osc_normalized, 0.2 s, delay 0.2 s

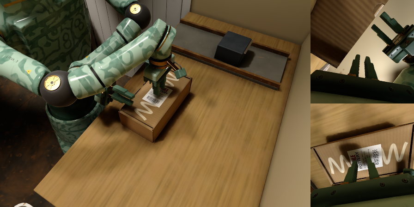R 553 4 106, 1 -1 -100, -7 -100 1, 26. L 498 -97 125, 100 -1 -3, 3 43 90, 14. Base. Camera 772 -422 669, -29 52 -81, 88 48 0

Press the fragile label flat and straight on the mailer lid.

[-0.002, -0.009, -0.001, 0.000, 0.000, 0.000, 0.53, 0.000, 0.000, 0.000, 0.000, 0.000, 0.000, 0.74, 0.000, 0.000, 0.000]
